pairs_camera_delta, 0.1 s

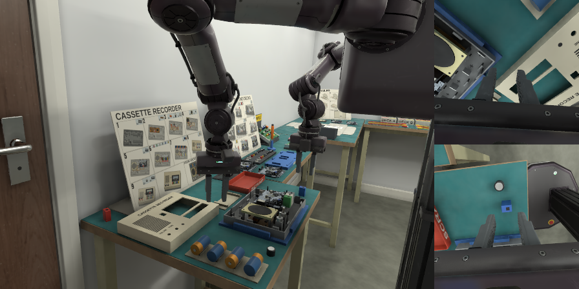R 299 88 984, -3 97 23, 86 15 -49, 34. L -2 138 768, -4 96 28, -99 0 -15, 30. Base. Camera 1183, 3 -97 -24

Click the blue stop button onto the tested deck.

R: position x=+0 y=+0 z=+0 rotation rx=+0.1 ry=+0.0 rz=+0.0 | L: position x=-59 y=+8 z=-23 rotation rx=+2.9 ry=-9.3 rz=-1.7 | base forward=+0 left=+0 turn_left=+0.0
